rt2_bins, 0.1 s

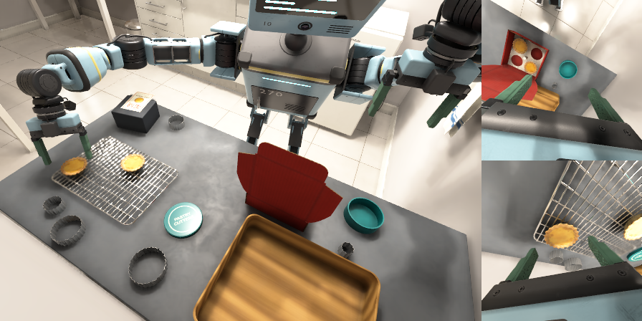R 632 -567 73, 36 20 -91, -48 88 0, 98. L 499 253 329, 0 0 -100, 0 100 0, 110. Base. Camera 981 3 628, -65 -12 -75, -24 97 6

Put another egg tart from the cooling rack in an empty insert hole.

0 129 129 120 128 128 128 28 128 128 128 128 128 128 0 128 128 128
